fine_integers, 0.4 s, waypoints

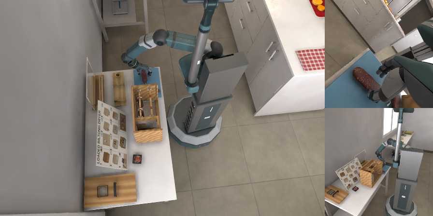R 244 429 825, -17 2 -99, -17 -99 0, 51, tips 15 14 124, 21 80 125, 4 80 125. Base. Camera -739 566 2426, 38 -11 -92, -26 -96 1
24411,42861,82523,-31083,2685,2696,5079,1499,1392,12400,2122,7958,12504,432,7984,12533,0,0,0

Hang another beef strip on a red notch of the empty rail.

24325,42894,80211,-31086,2686,2696,5114,1505,1405,12403,2120,7961,12502,408,8018,12515,-6,0,-4
